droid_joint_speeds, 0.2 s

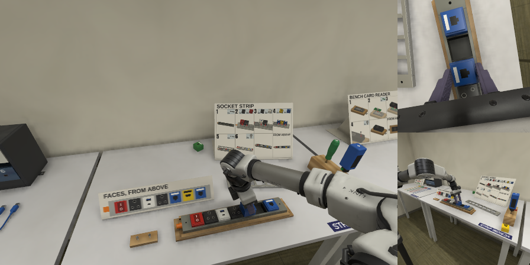R joints 82 105 -105 114 -99 81 123, 637 -286 70, -1 -34 -94, -100 0 1, 43. Torso joints 681. Base. Camera 258 -19 645, 83 -18 -53, -21 -98 0

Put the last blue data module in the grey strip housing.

[-0.01, -0.03, -0.04, 0.00, -0.05, -0.02, 0.02, 0.70, 0.000, 0.000, 0.000, 0.00]
